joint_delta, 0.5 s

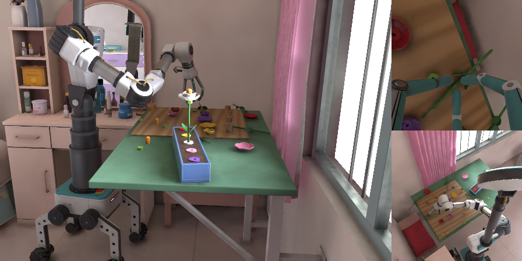R joints 61 2 -64 105 53 -92 41, 526 251 857, 11 44 -89, 70 61 39, 15, tips 0 -14 200, 12 7 199, -12 7 199. Torso joints 277. Base. Camera 948 -1640 1253, -21 94 -28, 97 22 2

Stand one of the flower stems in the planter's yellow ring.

R485496497480493525488499t500500500i500500500m500500500 B500500500
